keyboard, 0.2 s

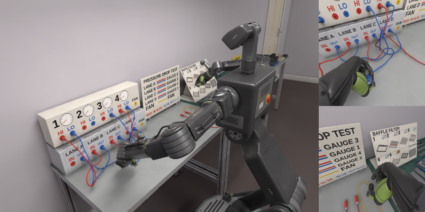R 234 549 1500, -57 81 -12, -7 9 99, 4, tips 17 33 107, 18 61 108, 6 43 74, -10 40 66, -22 39 59. L -169 696 848, 34 89 29, 71 -4 -70, 0, tips 17 -43 106, 20 -52 108, 6 -46 63, -10 -43 56, -22 -42 51. Base. Camera 738, -3 42 91, 100 6 0

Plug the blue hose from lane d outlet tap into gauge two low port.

L> d11 f5 e6
